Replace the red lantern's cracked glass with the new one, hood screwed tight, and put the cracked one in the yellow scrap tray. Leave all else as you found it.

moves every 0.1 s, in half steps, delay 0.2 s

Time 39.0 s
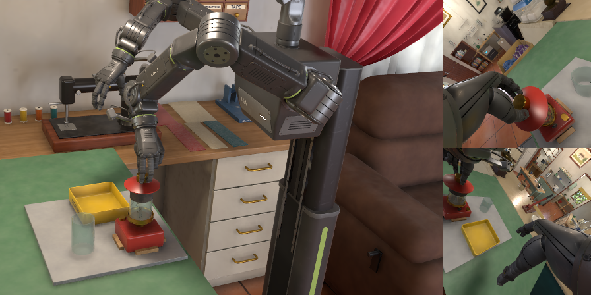C525 R438663651500600500440500420081t513489603i520589604m505590605r492534556l482533550e473609742 L469683585501600500475500597031t512484605i521440606m504440605r492464547l482465542e509589575

L503498497502628501500i499499499r500501503l501501505e545508401
L503500499502630501500t500499500r500500502e552526378
L503500499502632501500r500500502l501501503e567552360
L504500501502632501500l500501502e583582345
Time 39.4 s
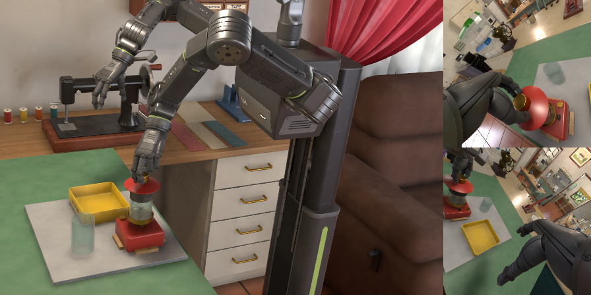C525 R439663651500600500440500420081t513489603i520589604m505590605r492534556l482533550e473609742 L469683585501600500546500589038t512486605i520436605m505436605r492466551l482467547e517588561

L503500499501630503500r500500502e600604346
L502498494501630503500r500500502l500500501e603600375
L503500492501630503500e596580406
L503500492501628503500r500500502e572542444
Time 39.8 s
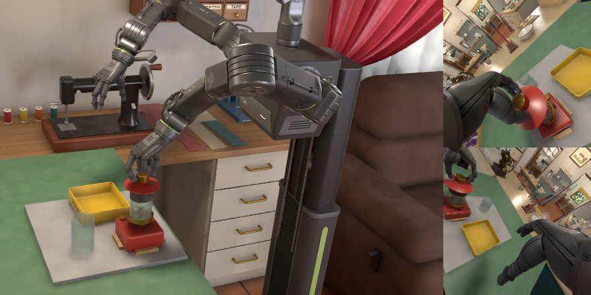C525 R438663651500600500440500420081t513489603i520589604m505590605r492534556l482533550e473609742 L469683586502600500596498529037t512485605i520436605m505436605r492466553l482468549e531602536

L503500497501616503500e539506478
L499498497503602503500e518506489
L496496499504594501500e504538489
L496496499502596501500
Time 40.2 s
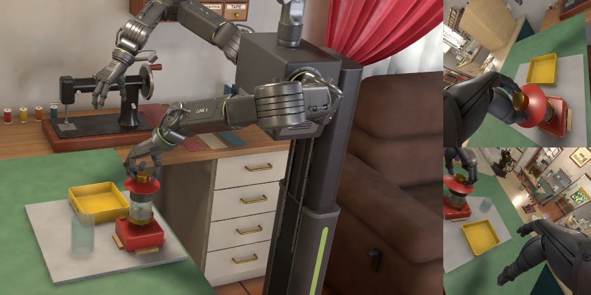C525 R439663651500600500440500420081t513489603i520589604m505590605r492534556l482533550e473609742 L470684585501600498590498456037t512485605i520436605m505436605r492466555l482467550e541607530

L500498500503604499500
L502498501504616499500
L501498503504624499500e441564524
L501498503504630501500
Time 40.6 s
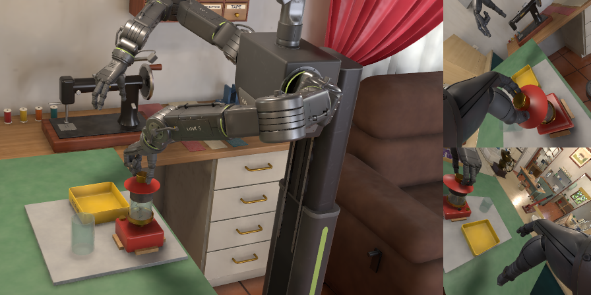C525 R439663651500600500440500420081t513489603i520589604m505590605r492534556l482533550e473609742 L469683585501600498551498414037t512485605i520436605m505436605r492466556l482467550e539619528

L501498504502632501500e411524556
L502500505500628500500e406488569
L504500508501622498500e399422596
L504500501498592499500e417404594
